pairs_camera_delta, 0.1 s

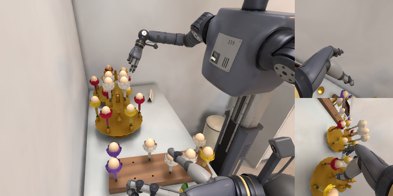R -96 -202 1096, -42 76 50, -3 53 -84, 77, tips 15 0 124, 24 93 125, 6 93 125, -10 40 67, -21 39 60. L 16 135 319, -75 -24 62, 67 -29 69, 96, tips 15 12 123, 21 -106 124, 4 -106 125, -13 -107 122, -28 -104 102. Base. Camera 691, 3 -85 -53

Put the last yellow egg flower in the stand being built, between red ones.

R: position x=+28 y=+26 z=-41 rotation rx=-0.8 ry=-3.9 rz=-3.2 thumb thumb_x=+0 thumb_y=+0 thumb_z=+0 index index_x=+0 index_y=+0 index_z=+0 middle middle_x=+0 middle_y=+0 middle_z=+0 ring ring_x=+0 ring_y=+0 ring_z=+0 little little_x=+1 little_y=+0 little_z=+0 | L: position x=-1 y=+0 z=+0 | base forward=+0 left=+0 turn_left=+0.0
